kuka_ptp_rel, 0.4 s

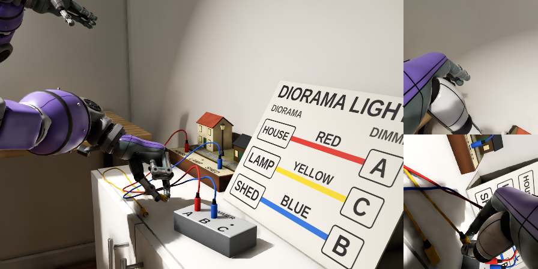R joints 78 73 -64 121 16 -77 43, 516 -394 847, 12 -60 -79, 99 6 10, 1, tips 13 34 124, 16 56 126, 6 44 65, -10 42 57. L joints 121 50 -45 130 54 -101 119, 517 139 1211, 59 -54 -60, -74 -66 -13, 96, tips 15 12 123, 21 -106 124, 4 -106 125, -13 -107 122. Torso joints 355. Base. Camera 163 -1159 1159, 49 84 -22, 86 -51 0

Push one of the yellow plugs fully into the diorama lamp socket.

R: PTP_REL {A1 -2.52, A2 14.47, A3 1.62, A4 -2.08, A5 4.09, A6 22.62, A7 -3.24}
R: GRIP(0.0)
R: SET_thumb({thumb_x -0.4, thumb_y 1.1, thumb_z -0.7})
R: SET_index({index_x 0.6, index_y -2.1, index_z -0.4})
R: SET_middle({middle_x 0.0, middle_y -0.3, middle_z 1.1})
R: SET_ring({ring_x -0.2, ring_y -1.3, ring_z 1.3})
